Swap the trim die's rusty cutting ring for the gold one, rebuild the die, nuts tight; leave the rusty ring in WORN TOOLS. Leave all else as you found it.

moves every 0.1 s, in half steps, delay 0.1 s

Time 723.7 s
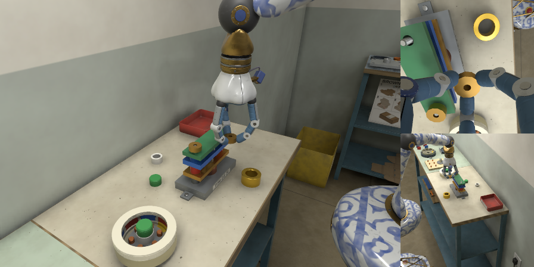C528 R521576380500600501519501402022t500481645i516509645m483510645e598487375

R515538459499596502500
R516550469500596500500
R515560480498596499500
R514566488497594501500
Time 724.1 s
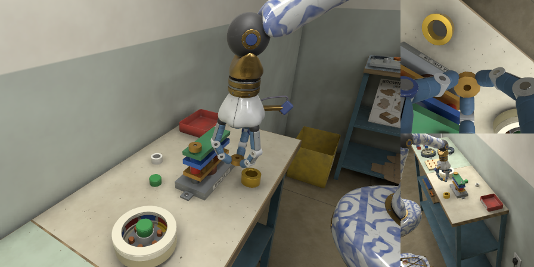C528 R524585372500600501449501414022t500481645i516509645m483510645e598486369

R513564492499584502500
R511556493500570500500
R508548496500544500500
R504542499500522500500
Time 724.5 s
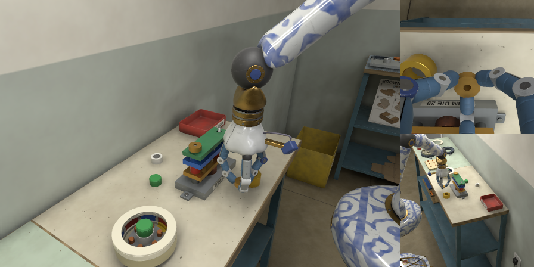C528 R527599370501600500410501456022t500481645i516509645m483510645e593488369

R501534498499508502500
R500528500
R500514500500500500500t500523487i469484477m531482477
Rt500520490i472486481m528484481
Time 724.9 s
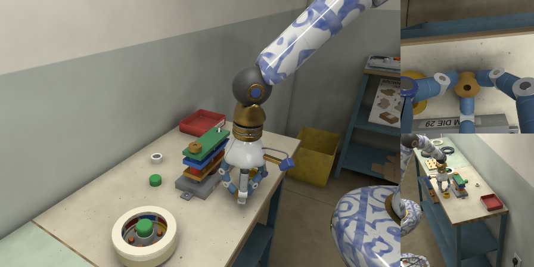C528 R527606370500600500408500461022t500481645i516509645m483509645e589490371

Rt500516492i476488485m524487485
hold
R500500500t500511495i483492491m517491491
Rt500503499i496498498m504498498
Rt500499500i501500500m499500500
Rt500499500i501500500m499500500
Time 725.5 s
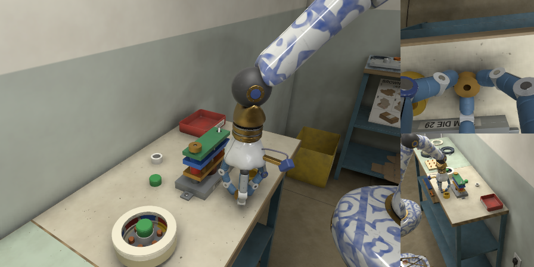C528 R527606370500600500408500461025t500480645i517510645m482510646e589490371

Rt500498500i501501500m499500500
Rt500498500i501501500m499501500
Rt500494500i505503500m495504500
Rt500494500i506503500m495504500
Rt500496501i505503501
Rt500498501
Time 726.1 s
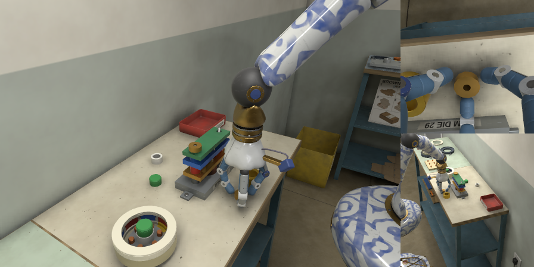C528 R527606370500600500408500461038t500472645i523513646m476514646e589490371

hold
hold
R500488500500520500500t500499500m499500500
R500476500500542500500i501500500
R500460500500568500500
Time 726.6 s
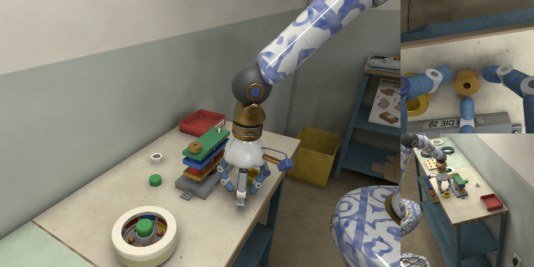C528 R527604370500600500404500471042t500471646i525514647m475514646e589490370

R501450503500588500500
R501444503499598502500
R498444506499602502500
R494444513500604500500
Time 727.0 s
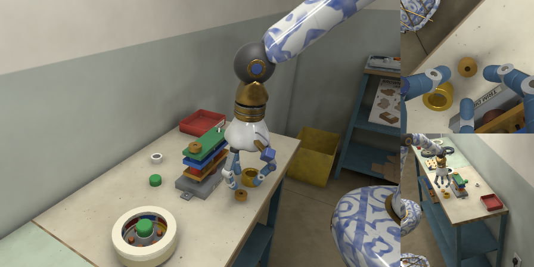C528 R527593370500600500406500535043t500470646i526514647m474514646e595487365

R491446516500604500500
R490448520500604500500
R486450523500602500500
R481454521500602500500
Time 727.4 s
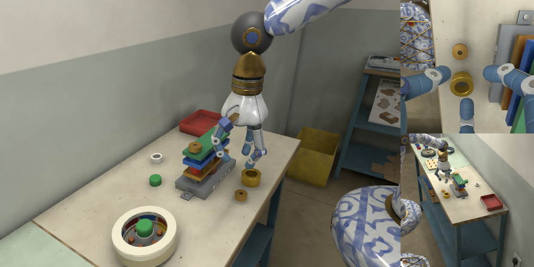C528 R525582374500600500458500591043t500470646i526514647m474514646e598485362

R477462518500602500500
R470470516499604502500
R462478513499604502500
R455486509500604500500
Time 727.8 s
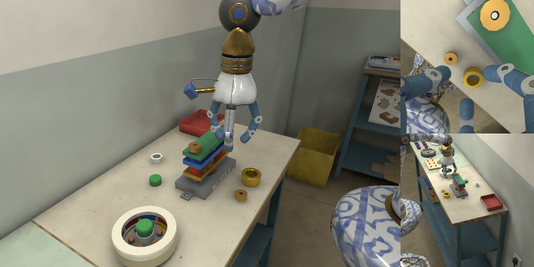C528 R519574378500600500533501594043t500470646i526514647m474514646e596486362

R450492507502604501500
R446496506501604503500
R444502503499604502500e453524504
R449508503499602502500
